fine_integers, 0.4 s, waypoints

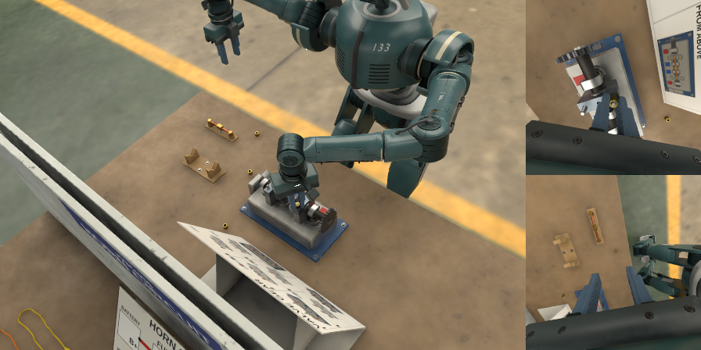R 328 -318 314, 0 0 -100, -100 0 0, 40. L 540 92 139, 1 -2 -100, 85 -53 1, 12. Base. Camera 1056 628 1141, -41 -51 -76, -66 73 -14
32821,-31770,31400,-22214,22162,-14,4038,53975,9193,13862,27338,15119,-44,1214,0,0,0

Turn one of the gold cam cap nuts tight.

32822,-31751,31385,-22215,22167,-13,4038,53957,9284,13762,31246,2076,183,0,-20,14,0
